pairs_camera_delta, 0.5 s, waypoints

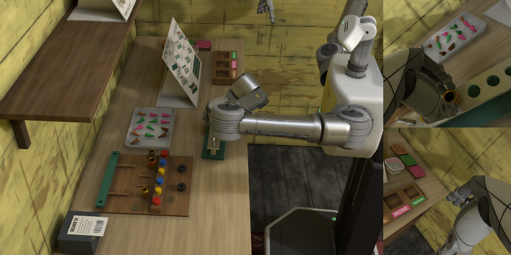R 346 -521 2068, 0 79 61, -31 -58 75, 104, tips 9 -10 133, 25 112 135, 7 113 135, -11 113 131. L 100 -19 1816, -1 78 62, 100 5 -6, 22, tips 15 -30 134, 26 -67 136, 6 -68 135, -11 -47 60. Base. Camera 1189, 0 -79 -61

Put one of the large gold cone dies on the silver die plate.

R: position x=+0 y=+0 z=+0 | L: position x=+0 y=+7 z=+6 rotation rx=+0.1 ry=+0.0 rz=+0.0 grip=-15 thumb thumb_x=+0 thumb_y=-13 thumb_z=-4 index index_x=-2 index_y=+9 index_z=-3 middle middle_x=+0 middle_y=+5 middle_z=-2 ring ring_x=+0 ring_y=+1 ring_z=+0 | base forward=+0 left=+0 turn_left=+0.0
